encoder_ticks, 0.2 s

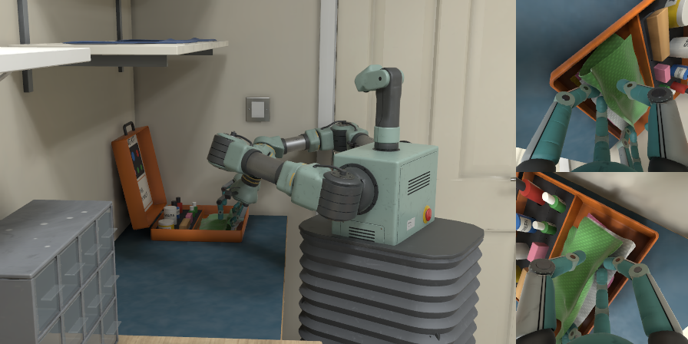R joints 97 37 -103 89 -128 74 8, 664 -209 61, 48 4 -88, -76 -47 -44, 23, tips 0 -36 147, 10 5 147, -10 6 147. L joints 101 -3 -107 81 -130 90 90, 581 -80 56, 44 6 -90, 78 48 41, 22, tips 0 33 147, 10 -6 147, -10 -6 147. Torso joints 312. Base. Camera -628 1514 643, 56 -80 -21, -82 -57 0
3152,2468,880,3056,597,2886,2142,23,0,-36,147,10,5,147,-10,6,147,3194,2015,834,2970,563,3076,3074,22,0,33,147,10,-6,147,-10,-6,147,312,0,0,2048

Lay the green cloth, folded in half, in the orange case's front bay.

3152,2468,880,3056,597,2886,2142,24,0,-36,147,10,5,147,-10,5,146,3194,2015,834,2970,563,3076,3074,23,0,36,147,10,-6,147,-10,-6,147,312,0,0,2048
